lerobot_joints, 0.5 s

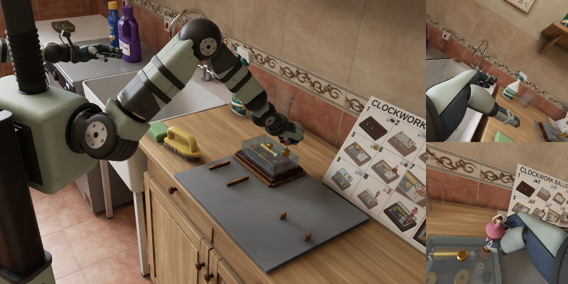R joints 148 25 -27 105 -7 13 31, 546 -473 134, 45 25 -86, 54 -84 4, 14, tips 12 24 105, 20 51 106, 6 52 106, -9 36 47. L joints 142 74 28 116 -9 -7 1, 534 201 271, 19 -97 -15, -98 -19 0, 81, tips 13 10 103, 18 -89 104, 3 -89 105, -11 -90 102. Torso joints 737. Base. Camera -514 -808 761, 75 42 -51, 50 -86 3
{"right_j1.pos": 147.7, "right_j2.pos": 24.5, "right_j3.pos": -27.5, "right_j4.pos": 105.4, "right_j5.pos": -6.9, "right_j6.pos": 13.0, "right_j7.pos": 30.8, "right_grip.pos": 18, "right_thumb_x.pos": 12.3, "right_thumb_y.pos": 24.4, "right_thumb_z.pos": 104.7, "right_index_x.pos": 20.4, "right_index_y.pos": 50.8, "right_index_z.pos": 105.8, "right_middle_x.pos": 5.5, "right_middle_y.pos": 52.1, "right_middle_z.pos": 105.5, "right_ring_x.pos": -8.7, "right_ring_y.pos": 36.2, "right_ring_z.pos": 47.3, "left_j1.pos": 141.9, "left_j2.pos": 73.7, "left_j3.pos": 28.2, "left_j4.pos": 115.9, "left_j5.pos": -9.3, "left_j6.pos": -6.7, "left_j7.pos": 1.0, "left_grip.pos": 100, "left_thumb_x.pos": 12.6, "left_thumb_y.pos": 10.3, "left_thumb_z.pos": 103.3, "left_index_x.pos": 17.8, "left_index_y.pos": -89.0, "left_index_z.pos": 104.3, "left_middle_x.pos": 3.3, "left_middle_y.pos": -89.5, "left_middle_z.pos": 105.3, "left_ring_x.pos": -10.6, "left_ring_y.pos": -90.1, "left_ring_z.pos": 102.1, "t1.pos": 737.2, "forward.pos": 0.0, "left.pos": 0.0, "turn_left.pos": 0.0}

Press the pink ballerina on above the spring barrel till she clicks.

{"right_j1.pos": 146.2, "right_j2.pos": 26.4, "right_j3.pos": -27.0, "right_j4.pos": 104.4, "right_j5.pos": -7.9, "right_j6.pos": 13.7, "right_j7.pos": 31.0, "right_grip.pos": 0, "right_thumb_x.pos": 13.8, "right_thumb_y.pos": 35.2, "right_thumb_z.pos": 101.8, "right_index_x.pos": 19.3, "right_index_y.pos": 45.2, "right_index_z.pos": 104.0, "right_middle_x.pos": 5.1, "right_middle_y.pos": 48.8, "right_middle_z.pos": 103.9, "right_ring_x.pos": -8.7, "right_ring_y.pos": 36.3, "right_ring_z.pos": 47.3, "left_j1.pos": 141.9, "left_j2.pos": 73.6, "left_j3.pos": 28.2, "left_j4.pos": 115.8, "left_j5.pos": -9.3, "left_j6.pos": -6.7, "left_j7.pos": 1.0, "left_grip.pos": 100, "left_thumb_x.pos": 12.6, "left_thumb_y.pos": 10.3, "left_thumb_z.pos": 103.3, "left_index_x.pos": 17.8, "left_index_y.pos": -89.0, "left_index_z.pos": 104.3, "left_middle_x.pos": 3.3, "left_middle_y.pos": -89.5, "left_middle_z.pos": 105.3, "left_ring_x.pos": -10.6, "left_ring_y.pos": -90.1, "left_ring_z.pos": 102.1, "t1.pos": 737.2, "forward.pos": 0.0, "left.pos": 0.0, "turn_left.pos": 0.0}
